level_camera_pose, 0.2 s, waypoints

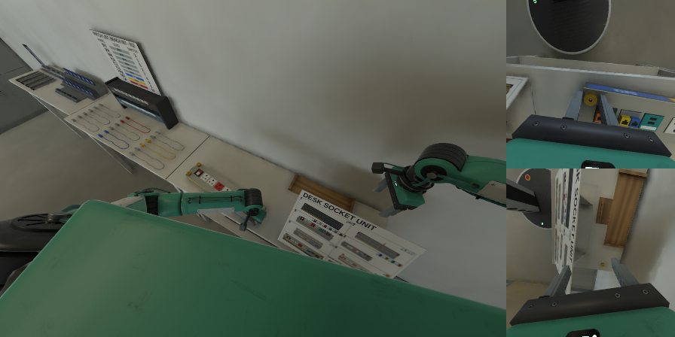R 417 513 226, 0 100 0, 20 0 98, 79. L -1 800 263, 1 100 -1, -82 1 58, 32. Base. Head 14 55. Camera 855, 0 82 57, 100 0 0
R604628306500600500520500598079 L500700316501600499418501558032 B500500500 E500500

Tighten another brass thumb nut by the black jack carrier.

R604628306500600499518501598079 L500700316501600500400501499016
